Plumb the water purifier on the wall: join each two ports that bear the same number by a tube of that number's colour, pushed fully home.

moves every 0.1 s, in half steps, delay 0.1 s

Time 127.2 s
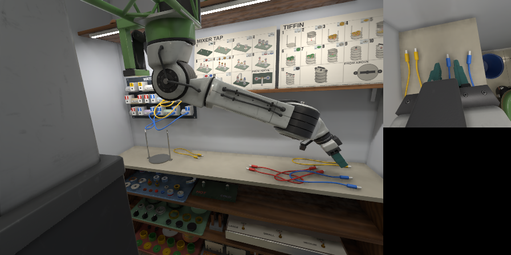C515 R659603424556581482468501405033e571534371

R506520499e498502510
hold
hold
hold
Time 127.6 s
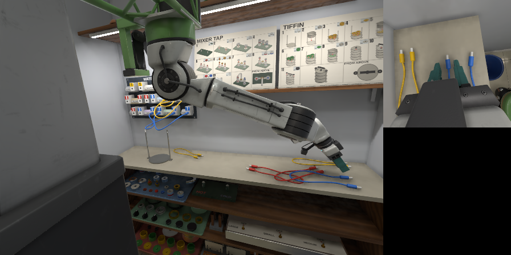C515 R661607423556581482468500405033e571536375

hold
hold
hold
R502514500500502500500
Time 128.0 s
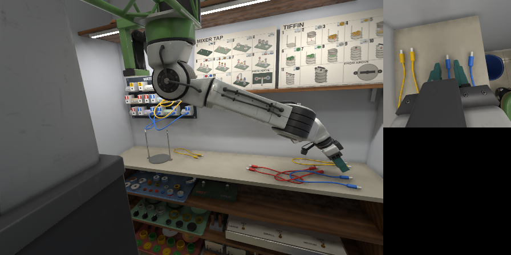C515 R661607423556581482468500405033e571536374

R504530501498504500500
R504540501498506500500
R504538499
R504532499500502500500
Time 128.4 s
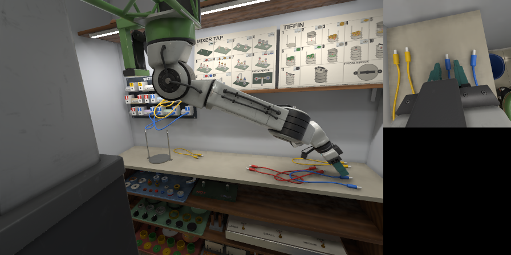C515 R662613423555581479465499406033e571539379

R502522498
R500510500
hold
R500500500
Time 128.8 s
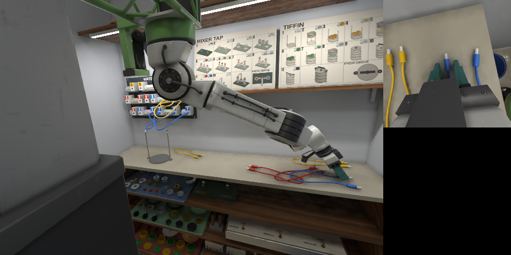C515 R662617423555581479465499406033e570541382

R500500500500500500467
hold
hold
hold
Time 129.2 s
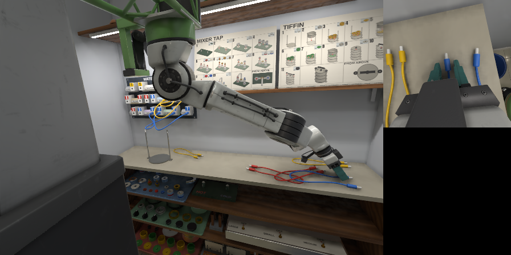C515 R662618423555581479465499406028e570542382

hold
hold
hold
hold
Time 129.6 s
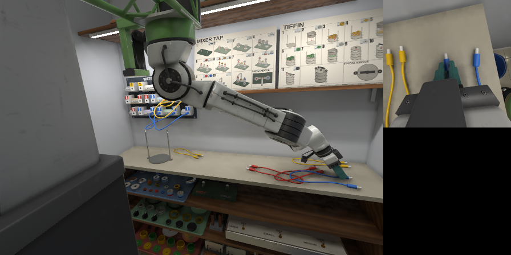C515 R662618423555581479465499406014e570542382

hold
hold
R491472504502500498500e506484477
R480442510506500499500e509472453
